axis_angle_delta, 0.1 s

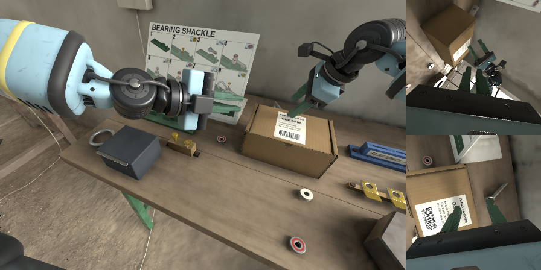R 694 -136 929, 30 30 -90, 95 -17 26, 57. L 553 29 999, 52 -81 -28, 41 -5 91, 12. Base. Head 14 44. Camera 224 20 1212, 70 17 -70, 24 -97 0

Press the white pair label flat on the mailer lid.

right position: -2.5 0.4 -0.3
left position: 0.0 0.0 0.0; rotation: 0.30 0.32 -0.90 0.2
base: 0.0 0.0 0.0
head: -0.1 0.0
